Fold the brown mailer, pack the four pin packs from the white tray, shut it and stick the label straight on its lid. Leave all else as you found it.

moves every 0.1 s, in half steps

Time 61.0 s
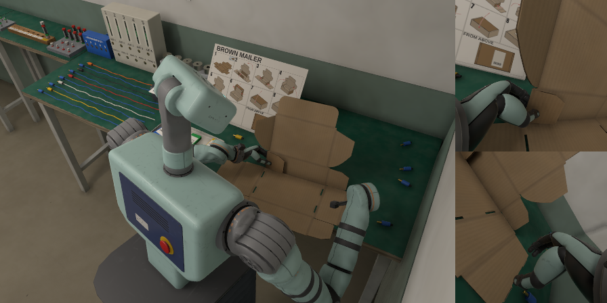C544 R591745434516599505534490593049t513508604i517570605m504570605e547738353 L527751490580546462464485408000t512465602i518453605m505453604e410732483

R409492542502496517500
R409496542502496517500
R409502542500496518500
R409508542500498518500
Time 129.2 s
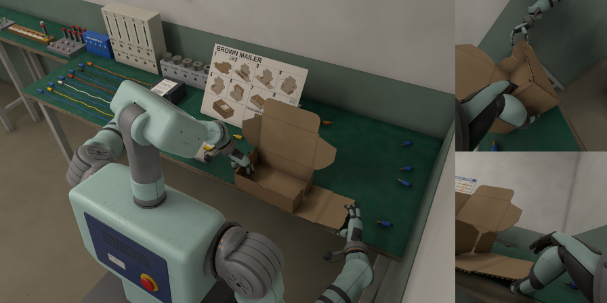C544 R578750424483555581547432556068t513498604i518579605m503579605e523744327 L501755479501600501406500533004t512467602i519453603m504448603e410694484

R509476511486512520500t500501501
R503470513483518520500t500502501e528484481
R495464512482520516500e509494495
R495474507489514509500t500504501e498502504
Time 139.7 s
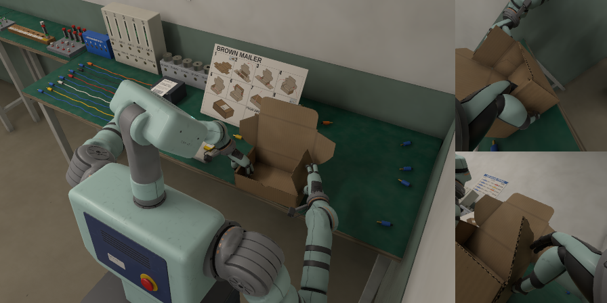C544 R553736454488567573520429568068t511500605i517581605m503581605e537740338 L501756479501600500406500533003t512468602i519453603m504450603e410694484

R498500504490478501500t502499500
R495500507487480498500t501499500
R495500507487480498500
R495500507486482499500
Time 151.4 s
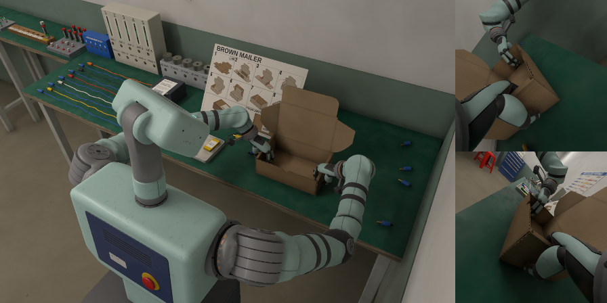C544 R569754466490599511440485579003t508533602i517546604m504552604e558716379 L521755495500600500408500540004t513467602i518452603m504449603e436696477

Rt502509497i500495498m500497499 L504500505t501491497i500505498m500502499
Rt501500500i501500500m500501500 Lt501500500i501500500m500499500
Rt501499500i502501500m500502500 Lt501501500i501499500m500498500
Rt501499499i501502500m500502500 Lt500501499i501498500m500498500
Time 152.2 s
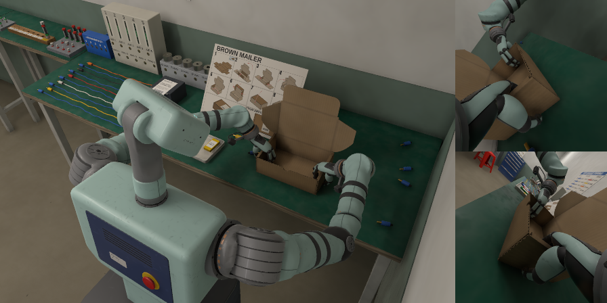C544 R569754467491599511440485579021t509523603i517554604m504560605e558715379 L522756496500600500408500540021t513476603i519443604m504442604e437696477

Rt503492501m500504500 Lt500508501i499494501m499496501
R499498498t502498501m500499500 Lt500503501
Rm500499500
Ri500501500 Li499500500
Rt501500500
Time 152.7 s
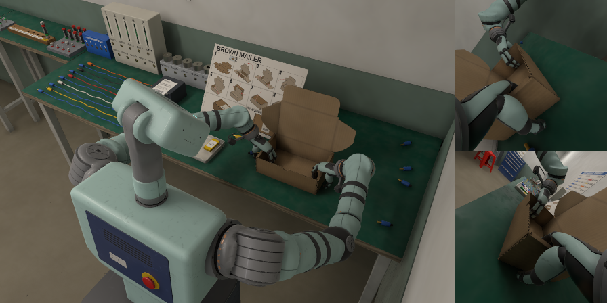C544 R569754467491599511440485579034t513516605i518562605m504563605e558715379 L522756496500600500408500540034t513484605i517437605m503438605e437696477

hold
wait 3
R497496497 L495496497
L493494495
R497496497
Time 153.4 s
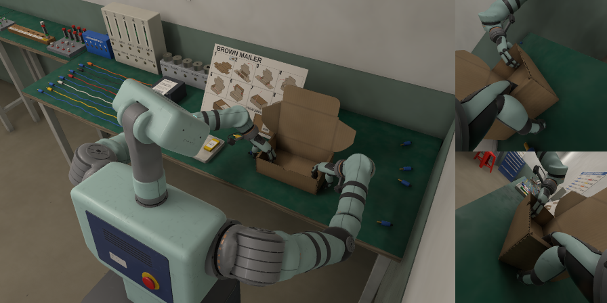C544 R569754466491599511440485579034t513516605i518563605m504563605e558715379 L521755496500600500408500540034t513484605i517437605m503438605e436696477

hold
hold
R499462498 L499456498
R497428497500500497500 L499416498
R496418495 L497404497
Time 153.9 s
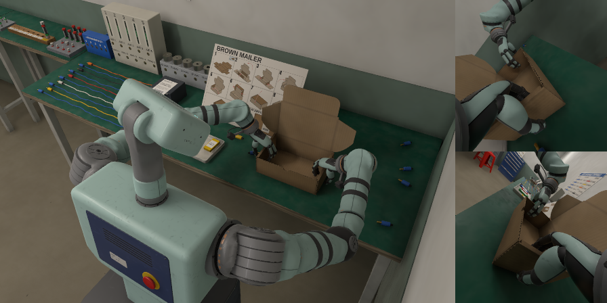C544 R569747466492599511440486579034t513516605i518563605m504563605e560714378 L521747496500600500408500540034t513484605i517437605m503438605e434691479

R493418492499498498500 L496406495e493448517
R485424489497498497500 L486412491e482448519
R474432485t500497500i500503500m500503500 L473422481
R452460481499498498500t500495500i500505500m500505500 L448448471
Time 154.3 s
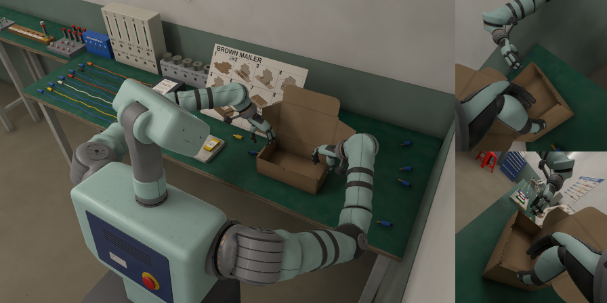C544 R567730464494599510439488578035t513515605i518563605m504563605e564709376 L519728494500600501408500539034t513484605i517437605m503438605e428680484

R432486483499498498500 L433476466
R422494483499498498500i500503500 L455498478
R420492482499498498500m500501500 L493510498
R425492481499498498500e490516495 L538514520
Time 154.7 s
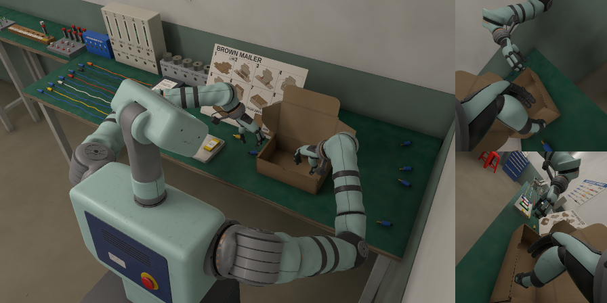C544 R550728460497599509438490578044t513511605i518568605m504568605e564712372 L510726490500600501408500539034t513484605i517437605m503438605e419680487

R432490480499498498500e490514498 L563514533
R458492486 L544508520
R486496493 L512500505
R495496497
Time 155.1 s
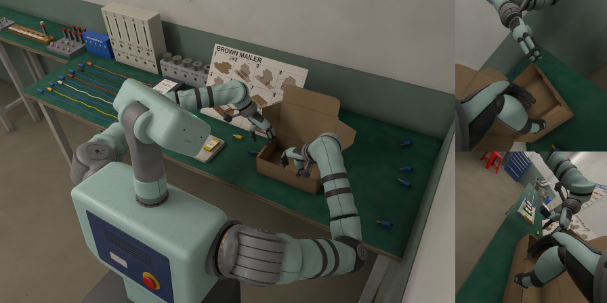C544 R541727458497600509437491577044t513511605i518568605m504568605e563714371 L520728495500600500408500540034t513484605i517437605m503438605e430681484

L496496498
hold
B503506502
B508515507
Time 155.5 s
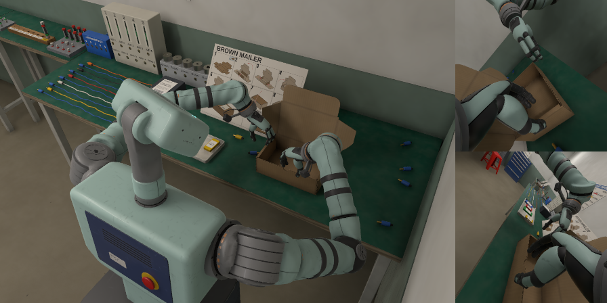C544 R541727458497600509437491577044t513511605i518568605m504568605e562714372 L519728495500600501408500539034t513484605i517437605m503438605e429681485

B514525511
B518534515
B522543519
B526549521
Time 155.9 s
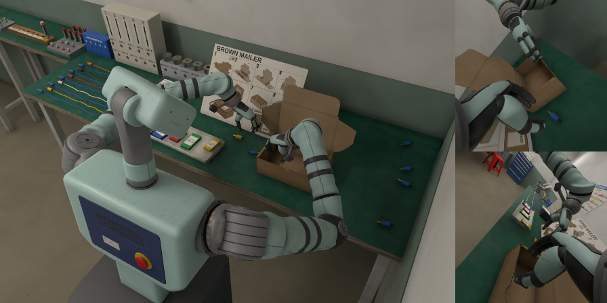C544 R528727477496600509434491574044t513511605i518568605m504568605e554714392 L505728513500600500406500535034t513484605i517437605m503438605e415681498

B528554523
B529556524
B529556524
B528554524
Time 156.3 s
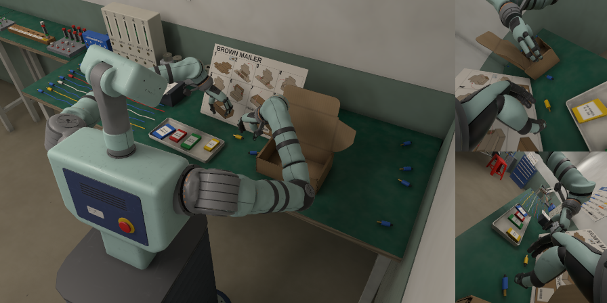C544 R506727507496600508428491569044t513511605i518568605m504568605e538714423 L480728541500600500404500528034t513484605i517437605m503438605e392681519

B526550522
B523543519
B519537516
B514527512
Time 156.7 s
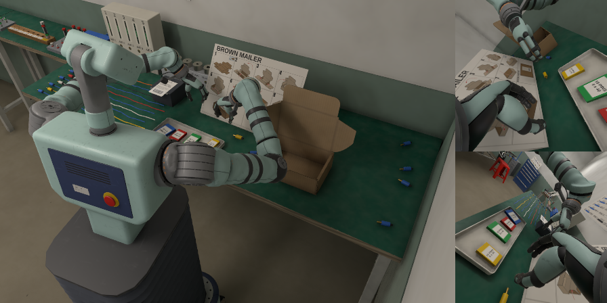C544 R487727528496600508425492565044t513511605i518568605m504568605e523714448 L459728561500600500403500523034t513484605i517437605m503438605e371681535

B509517508
B504507503
hold
hold
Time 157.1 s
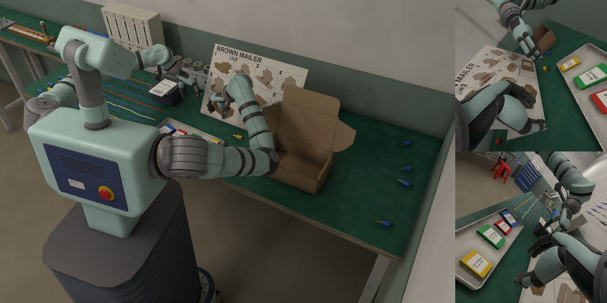C544 R481727534496600508423491564044t513511605i518568605m504568605e520714453 L452728566500600500402500521034t513484605i517437605m503438605e367681538

hold
hold
hold
hold
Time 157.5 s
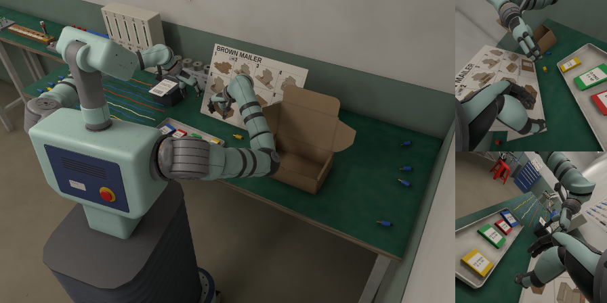C544 R481727534495600508423491564044t513511605i518568605m504568605e519714453 L453728566500600500402500521034t513484605i517437605m503438605e367681538

hold
hold
R475524469496496498500
R451548444492494494500
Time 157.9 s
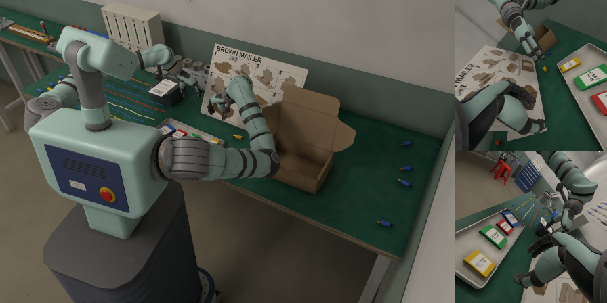C544 R479730531496600507423493563044t513511605i518568605m504568605e519715451 L453728566500600500402500521034t513484605i517437605m503438605e367681538

R455542449491494492500
R468526464490494495500
R484512482493496498500
R495502494
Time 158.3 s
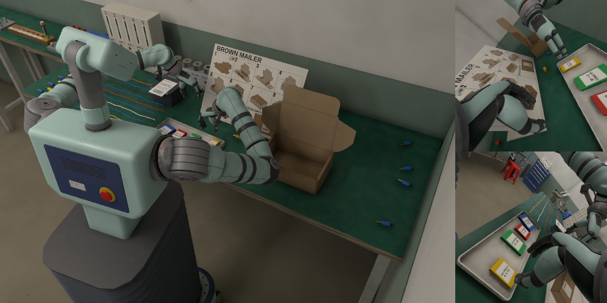C544 R472737523500600501420499560044t513511605i518568605m504568605e519718448 L453728566500600500402500521034t513484605i517437605m503438605e367681538

hold
hold
R500534497i500499500e482524492
R502570496499498498500e472542480
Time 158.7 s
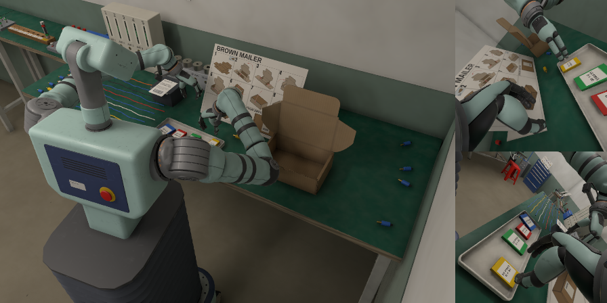C544 R472738523500600500420500560044t513511605i518568605m504568605e517720447 L453728566500600500402500521034t513484605i517437605m503438605e367681538

R502572496
R500556497
R499540498
R499524498
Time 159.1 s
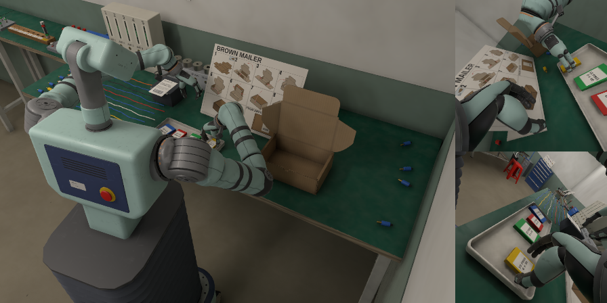C544 R473754523500600499420500559044t513511605i518567605m504568605e513726444 L453728566500600500402500521034t513484605i517437605m503438605e367681538

R499510498
hold
hold
Rt500503500i500497500m500497500
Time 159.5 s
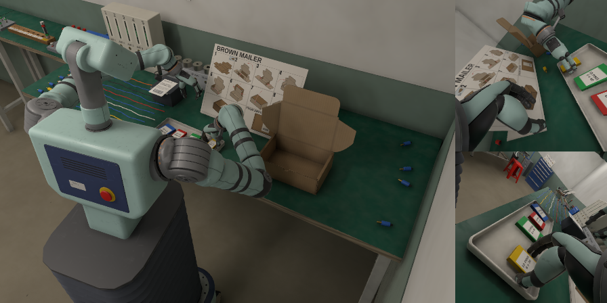C544 R473756523500600499420501559043t513511605i518567605m504568605e512727443 L453728566500600500402500521034t513484605i517437605m503438605e367681538

Rt500508500i500492500m500492500
Rt500512500i500488500m500488500
Rt500503500i500497500m500497500
Rt500506499i500497499m500500499
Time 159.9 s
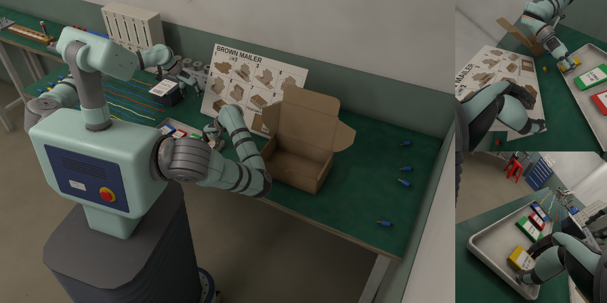C544 R473756523500600500420500559032t513516605i518560606m504561606e512727443 L453728566500600500402500521034t513484605i517437605m503438605e367681538

Rt501514496i499493498m500498498
Rt502520494i499488497m500495498
Rt502518495m500494498
Rt502519495i500486496m500492498
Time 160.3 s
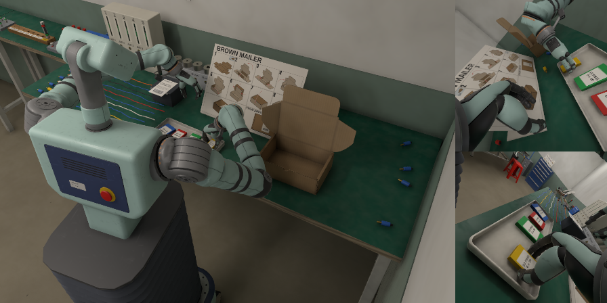C544 R473756523500600499420500559029t513519604i517560605m503561605e512727443 L453728566500600500402500521034t513484605i517437605m503438605e367681538

hold
hold
R499454498
R503412497
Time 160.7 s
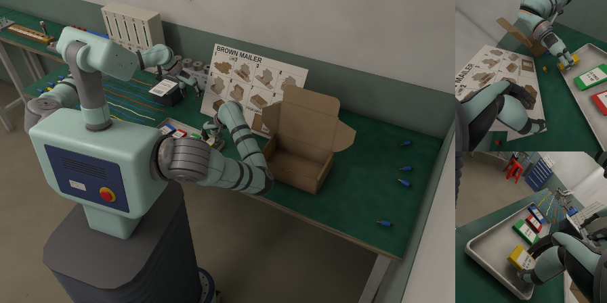C544 R473749523500600500420500560029t513519604i518560605m503560605e514725444 L453728566500600500402500521034t513484605i517437605m503438605e367681538

R524410487
R548426476500502500500e540462489
R572450469500504500500e539472469
R585468463500504500500e540474455
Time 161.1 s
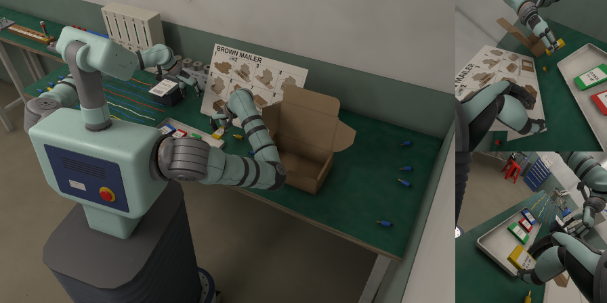C544 R485736518501600500421500561029t513519604i518560605m503560605e523717441 L453728566500600500402500521034t513484605i517437605m503438605e367681538

R591476461e538474449
R591478461500502500500e533474450
R591480461500504500500e530474452
R591478461499504498500e527472455
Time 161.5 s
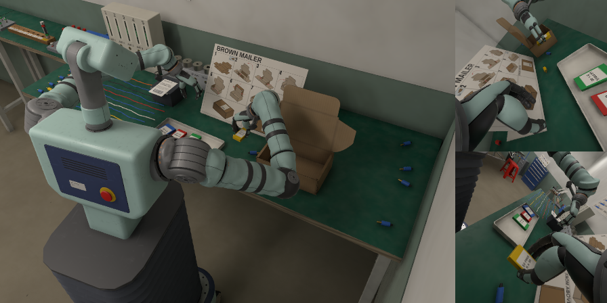C544 R505732509500600501422500563029t513519604i518560605m503560605e531712429 L453728566500600500402500521034t513484605i517437605m503438605e367681538

R589478459e523470459
R591478461499504498500e520470462
R591478461e516470467
R591480461500502500500e515472471
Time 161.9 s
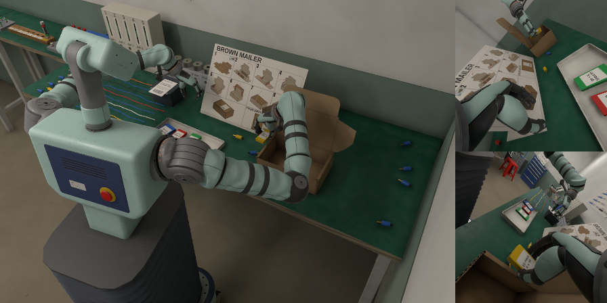C544 R526728501500600500424500564029t513519604i518560605m503560605e535705420 L453728566500600500402500521034t513484605i517437605m503438605e367681538

R589486459500504500500e513476475
R583496462499504498500e508482482
R554512477
R521526490
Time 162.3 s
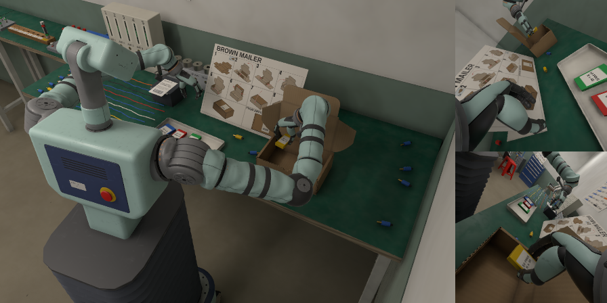C544 R540729494500600500425499566029t513519604i518560605m503560605e537702415 L453728566500600500402500521034t513484605i517437605m503438605e367681538

R503520495
hold
hold
hold
hold
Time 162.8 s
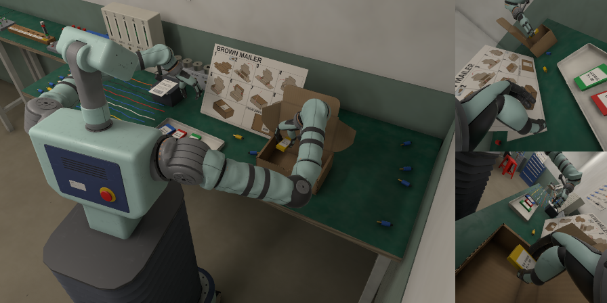C544 R541731494500600500425500566029t513519604i518560605m503560605e536703414 L453728566500600500402500521034t513484605i517437605m503438605e367681538

R497528500
R497562500
R497572500
R499570498
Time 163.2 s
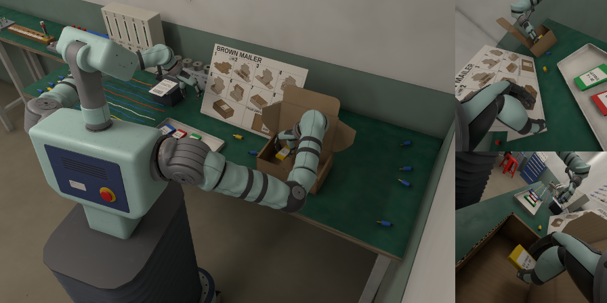C544 R541745494500600500425500566029t513519604i518560605m503560605e533709415 L453728566500600500402500521034t513484605i517437605m503438605e367681538

R497558497
R496544498
R496530498
R496520498t500515497i499490498m500495499e488518511
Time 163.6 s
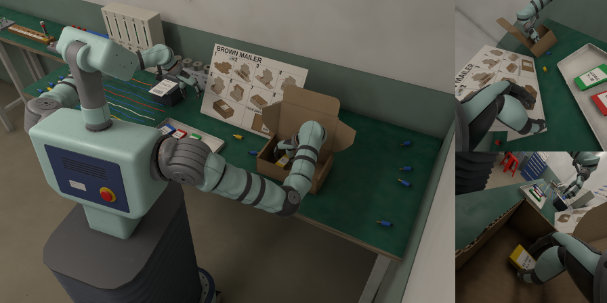C544 R541755494500600500425500566029t513519604i518560605m503560605e529715415 L453728566500600500402500521034t513484605i517437605m503438605e367681538

R499508498t500505499i500497499m500498499
Rt500499500i500501500m500501500
Ri500501500
Rt500499500i500502500m500502500
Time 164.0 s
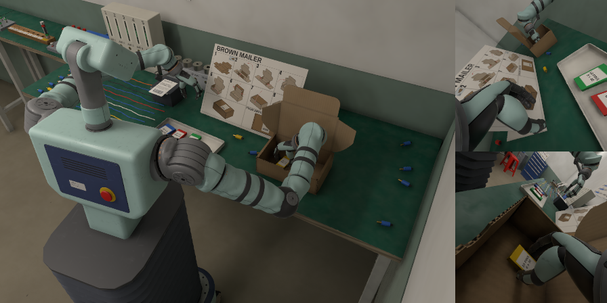C544 R541756494500600500425500566032t513516605i518561605m503562605e528717416 L453728566500600500402500521034t513484605i517437605m503438605e367681538

Rt500498500i500502500m500503500
Rt500494500i500505500m500505500
Rt500495500
hold
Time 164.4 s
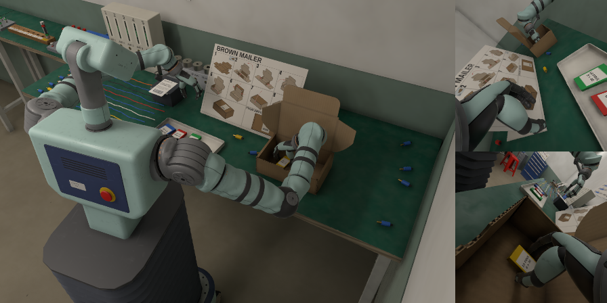C544 R541756494500600500425500566042t512512605i518566605m503567605e528716416 L453728566500600500402500521034t513484605i517437605m503438605e367681538

Rt500499500
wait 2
R497490500
R497452500
R496410498
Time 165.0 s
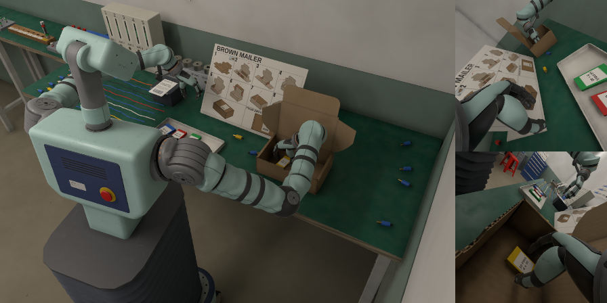C544 R541751494500600500425500566043t512511605i518567605m503567605e530714415 L453728566500600500402500521034t513484605i517437605m503438605e367681538

R495392497
R487394498t500498500i500503500m500503500
R460414509t500495500i500505500m500505500
R428440521498498501500i500505500e507484518
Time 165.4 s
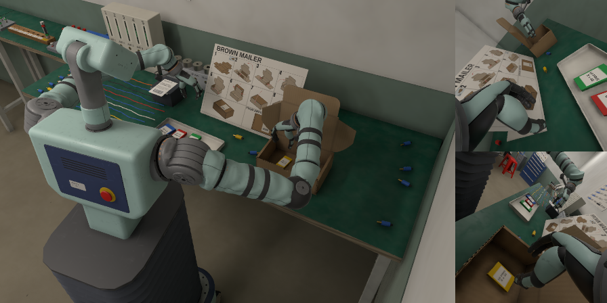C544 R537730495501600500425501566047t512509605i518569605m503569605e536703414 L453728566500600500402500521034t513484605i517437605m503438605e367681538

R407462528e501502528
R400478531501496502500e496510532
R399488533501494502500e493516541
R397494531501494502500e488518547
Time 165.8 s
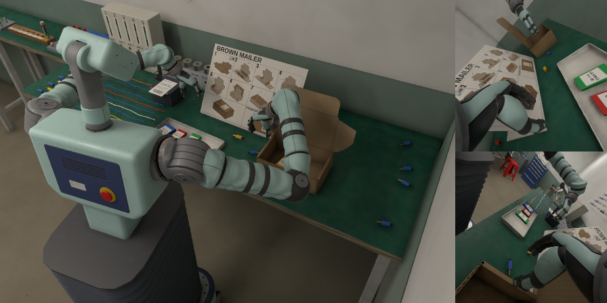C544 R516725502501600499423501564053t512507605i518572605m503572605e536704421 L453728566500600500402500521034t513484605i517437605m503438605e367681538

R396498533e485520553
R396498533501496502500e480520560
R397502534501494502500e476524564
R398506536501494502500e468524567
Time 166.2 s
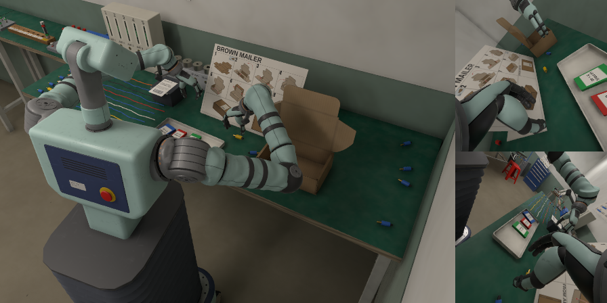C544 R494726509501600499421501561053t512506605i518572605m503572605e532708433 L453728566500600500402500521034t513484605i517437605m503438605e367681538

R397510537501496502500e463526570
R398514538501496502500e457526569
R402520540501494502500e450530567
R405526540e442530564
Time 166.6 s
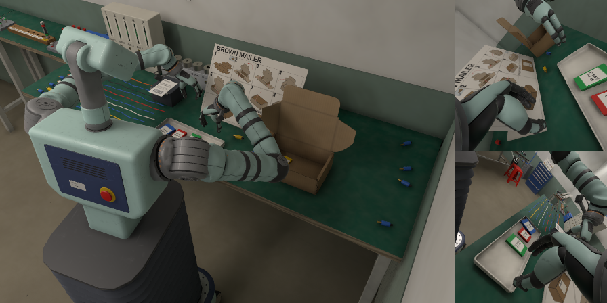C544 R472730518501600499418501558053t512506605i518572605m503572605e523713448 L453728566500600500402500521034t513484605i517437605m503438605e367681538

R406532542503496500500e435530559
R412534542503496500500e434528552
R431528534e445522540
R453520519e460516524
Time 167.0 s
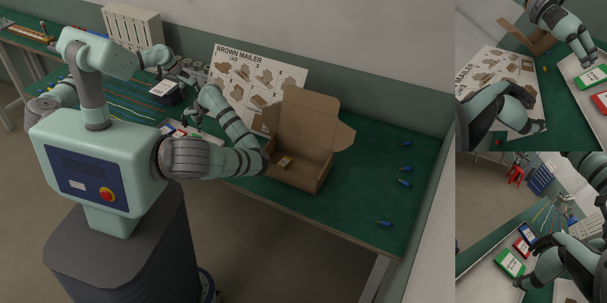C544 R455737527500600499417501556053t512506605i518572605m503572605e511719459 L453728566500600500402500521034t513484605i517437605m503438605e367681538

R475508508
hold
R499498498
hold
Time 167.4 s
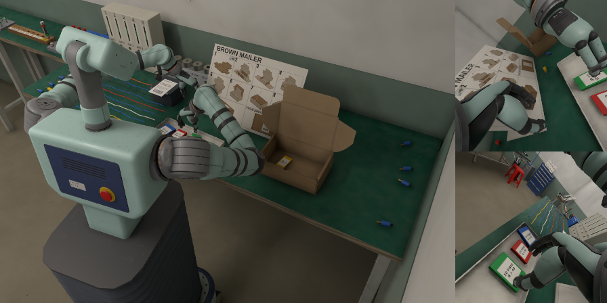C544 R451739528500600500417500556053t512506605i518572605m503572605e508720460 L453728566500600500402500521034t513484605i517437605m503438605e367681538

R500502500
R501532502
R501560502
R500562500
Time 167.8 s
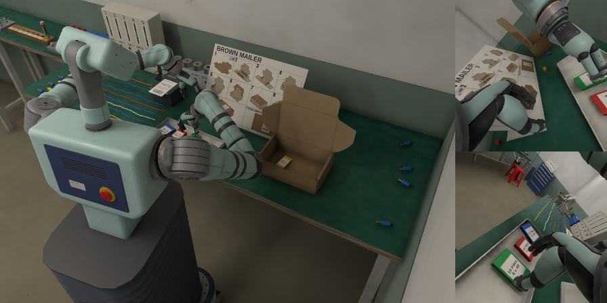C544 R452746529500600500417500556053t512506605i518572605m503572605e506723458 L453728566500600500402500521034t513484605i517437605m503438605e367681538

R499552498
R499536498
R499522498
R499510498
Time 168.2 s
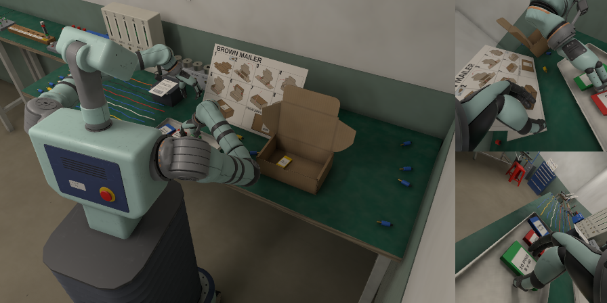C544 R452755529500600500417500556053t512506605i518572605m503572605e504727455 L453728566500600500402500521034t513484605i517437605m503438605e367681538

hold
hold
Rt500503500i500497500m500497500
Rt500509500i500491500m500492500
Rt500512500i500488500m500488500
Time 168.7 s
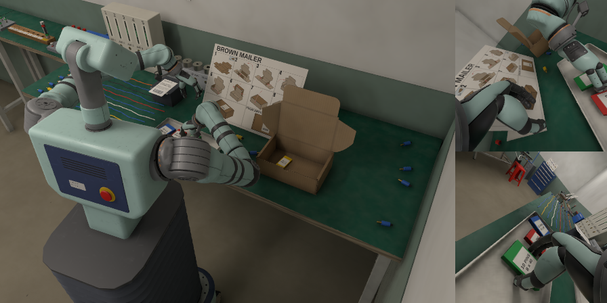C544 R452756529500600500417500556050t512508605i518570605m503570605e504727455 L453728566500600500402500521034t513484605i517437605m503438605e367681538

Rt500503500i500498500m500499500
Rt501508499i500496500m500499500
Rt501517497i500491499m500497499
Rt502520496i500488498m500494498
hold
Rt502521495i499485497m500491498
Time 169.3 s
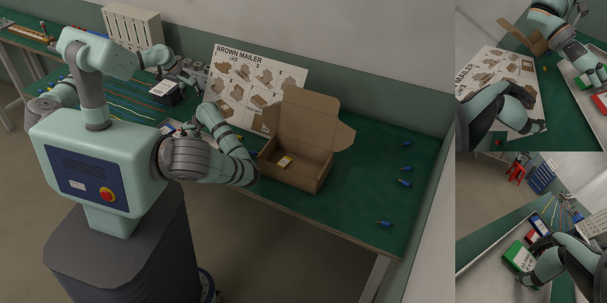C544 R452756529500600500417500556039t513514604i518565605m503566605e504727455 L453728566500600500402500521034t513484605i517437605m503438605e367681538

hold
hold
R499450498e506484516
R505408496e521466527
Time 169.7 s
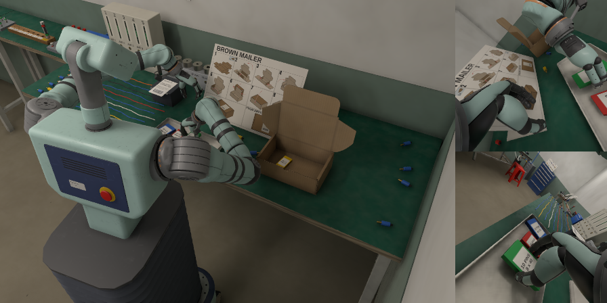C544 R452749529500600500417500556038t513514604i517565605m503565605e505726456 L453728566500600500402500521034t513484605i517437605m503438605e367681538

R532410485500500500500
R563432472498502501500
R582456463498506501500
R594472458500508500500e555484444
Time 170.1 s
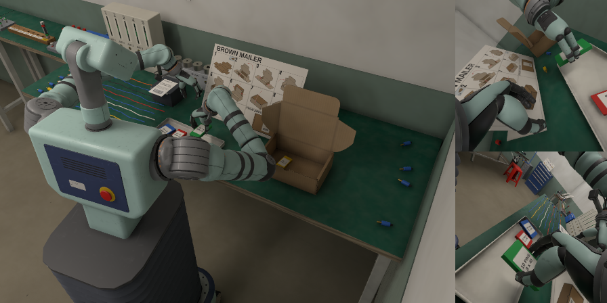C544 R466737523500600500419500559038t513514604i517565605m503565605e516718452 L453728566500600500402500521034t513484605i517437605m503438605e367681538

R598480457500508500500e550486438
R598482457500506500500t500521495e547482435
R596484458500506500500e543478436
R596484458499508498500e538476437
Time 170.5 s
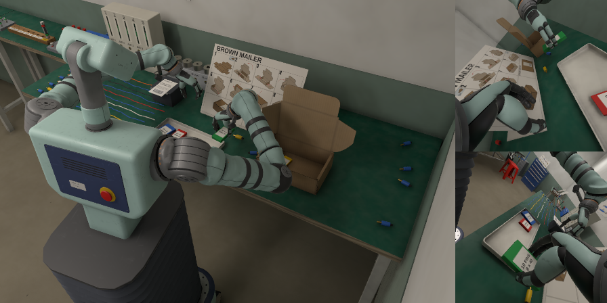C544 R488734514500600501422499563038t512514604i517565605m503565605e526715437 L453728566500600500402500521034t513484605i517437605m503438605e367681538

R598484457499508498500e532474440
R597484456499508498500e528474441
R597484456499508498500e524474445
R596484458500508500500
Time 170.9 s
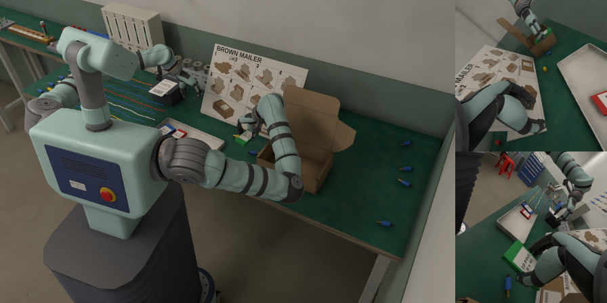C544 R507731505500600501426500567038t512514604i517565605m503565605e533710423 L453728566500600500402500521034t513484605i517437605m503438605e367681538

R596484458500508500500
R596484458499506498500
R598484457499506498500e511474467
R598484457499508498500e508478472
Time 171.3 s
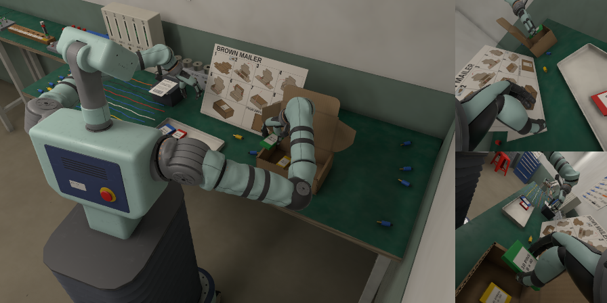C544 R532728495499600501430499572038t512514604i517565605m503565605e536704412 L453728566500600500402500521034t513484605i517437605m503438605e367681538

R595484457499508498500e507476478
R595484457499508498500e508476485
R595490457499506498500
R589500459499504498500
